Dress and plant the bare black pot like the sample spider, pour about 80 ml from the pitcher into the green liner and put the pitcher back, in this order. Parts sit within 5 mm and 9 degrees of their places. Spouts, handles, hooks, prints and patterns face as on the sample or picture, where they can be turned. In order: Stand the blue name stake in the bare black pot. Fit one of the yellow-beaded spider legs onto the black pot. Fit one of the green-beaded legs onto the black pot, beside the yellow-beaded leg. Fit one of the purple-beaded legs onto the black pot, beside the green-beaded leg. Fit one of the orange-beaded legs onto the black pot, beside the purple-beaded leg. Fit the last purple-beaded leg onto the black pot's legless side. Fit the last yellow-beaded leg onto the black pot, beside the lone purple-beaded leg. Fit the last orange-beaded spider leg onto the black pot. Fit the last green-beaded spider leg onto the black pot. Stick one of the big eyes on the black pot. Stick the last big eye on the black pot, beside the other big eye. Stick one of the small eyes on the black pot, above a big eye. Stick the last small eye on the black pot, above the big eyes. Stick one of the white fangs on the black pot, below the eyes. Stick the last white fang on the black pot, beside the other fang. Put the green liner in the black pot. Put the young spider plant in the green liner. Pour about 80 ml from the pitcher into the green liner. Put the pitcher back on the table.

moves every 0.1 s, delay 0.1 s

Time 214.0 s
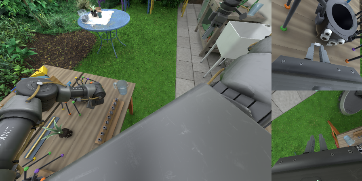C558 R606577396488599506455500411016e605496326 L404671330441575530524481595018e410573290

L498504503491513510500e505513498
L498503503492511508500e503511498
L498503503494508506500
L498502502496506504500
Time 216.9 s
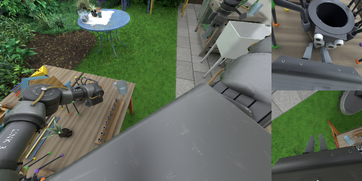C558 R606577396488599506455500411016e605496326 L397674335435570531544500590028e410579288

hold
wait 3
L504500498
L509499495
L515497493
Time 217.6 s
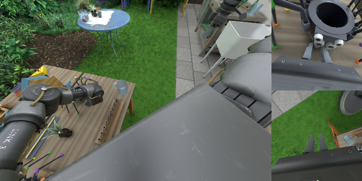C558 R606577396488599506455500411016e605496326 L397674335435570531543500590028e410579288

L516491492
L513478496
L509465501
L502454507e502460511
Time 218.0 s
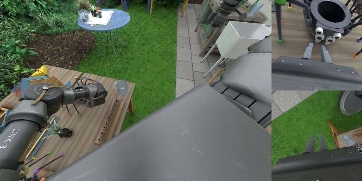C558 R606577396488599506455500411016e605496326 L403670332436570531544500590028e412578289

L499447510e505445513
L497443510e508435512
L499441508e509435508
L500441504e511437504
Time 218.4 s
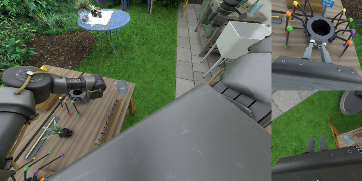C558 R606577396488599506455500411016e606496326 L403653335436570532544499590028e413559293

L502441500e511436499
L503443494500499500500e510440495
L505444490e512439491
L507451486e511450490
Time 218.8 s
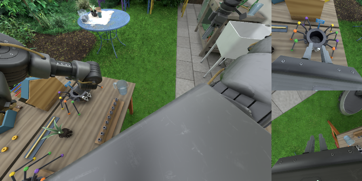C558 R606577396488599506455500411016e605496326 L404628336435569532543499590028e416534293

L507459486e511456489
L506471489e510468491
L503481492e510477493
L502492496
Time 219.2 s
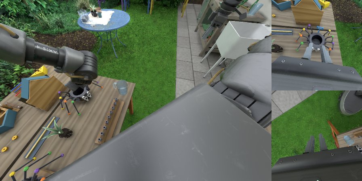C558 R606577396488599506455500411016e605496326 L406611331435569532543499590028e420516289

L500497499
hold
L499500500
hold
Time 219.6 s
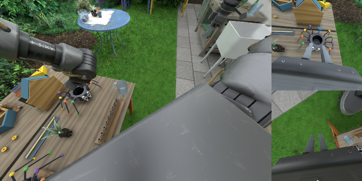C558 R606577396488599506455500411016e605496326 L407608330435570531543499590028e422513288

B499500502
B497500510
B494500521
R498499499 L499500498 B490500533
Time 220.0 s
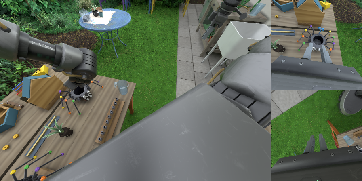C558 R606577396488599506455500411016e605496326 L407608330435570531543500590028e422513288

L498500498 B487500543
R497498499 B484499552
B482499560
L499500499 B479499568
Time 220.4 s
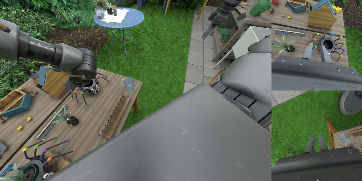C558 R605577396488599506455500411016e607496324 L407609330435570531543500590028e423513291

B478499572
R500500500 B476498579
L500499498 B475498582
R498499499 B475498583
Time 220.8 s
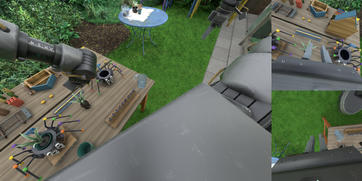C558 R605577396488599506455500411016e607496324 L407609330435570531543500590028e423513291

B475498581
B475498581
B477498575
B479498570
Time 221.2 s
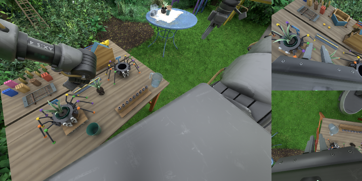C558 R605577396488599506455500411016e607496325 L407609330435570531543499590028e423513291

B480499565
R501500500 B483499557
B485499549
L501500501 B489499540
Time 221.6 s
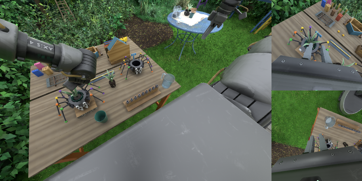C558 R605577396488599506455500411016e607496325 L407608330435570531543499590028e422513290

B492499529
R501501500 B495499517
R502501500 L501500502
hold
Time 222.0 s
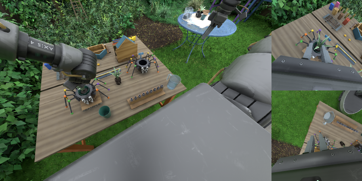C558 R606577396488599506455500411016e605496326 L407609330435570531543499590028e422513288

hold
hold
hold
L499500499
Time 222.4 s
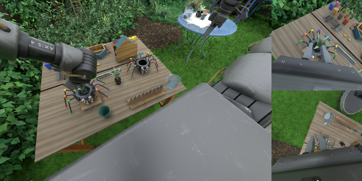C558 R606577396488599506455500411016e605496326 L407608330435570531543499590028e421513288

hold
hold
hold
L495498499 B500500500
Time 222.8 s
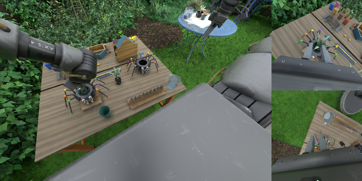C558 R606577396488599506455500411016e605496326 L407608330435570531543499590028e422513288

L489496498
L478493496
L470491494
L460487492
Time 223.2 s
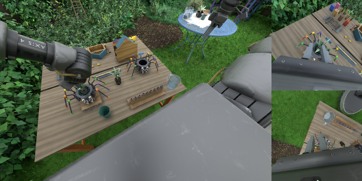C558 R606577396488599506455500411016e605496326 L401607329435569531543500590028e418512286

L454485490
L450484488e460484474
L449484487e461485472
L449484485e461486469
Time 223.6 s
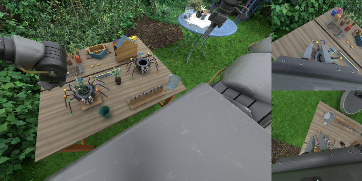C558 R606577396488599506455500411016e605496326 L384601326435570531543499590028e404507278

L450485483e455494466
L451487480500498500500e454500464
L450488478500496500500
L451488476500494500500
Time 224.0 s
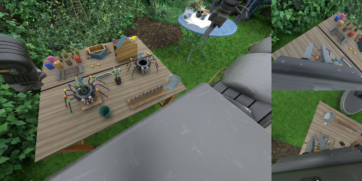C558 R606577396488599506455500411016e605496326 L364595319435570530542499591028e387503266

L454489474500493500500
L462491475500493500500
L468493477500493500500
L476494483500494501500
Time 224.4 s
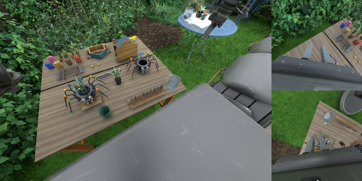C558 R606576396488599506455500411016e605496326 L347591309433570524533499594028e375503253

L484497488500495501500
hold
L498500498
hold
